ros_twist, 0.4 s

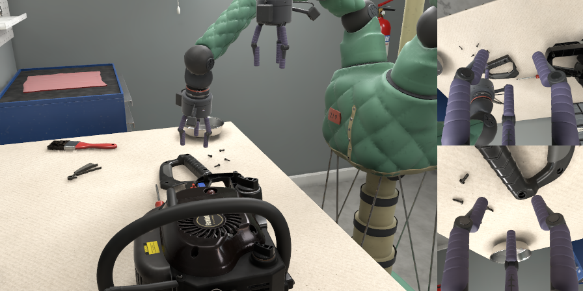R 647 -19 79, 3 -22 -97, 98 19 -2, 63. L 485 148 321, -1 0 -100, -23 97 0, 63. Camera 895 1092 504, -26 -90 -36, -96 28 -1

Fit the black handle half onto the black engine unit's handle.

right_twist: {linear: {x: -0.017, y: -0.212, z: 0.094}, angular: {x: 0.00, y: 0.00, z: 0.00}}
right_gripper: {position: 0.063}
left_twist: {linear: {x: 0.080, y: -0.059, z: -0.090}, angular: {x: -0.01, y: 0.00, z: 0.71}}
left_gripper: {position: 0.062}
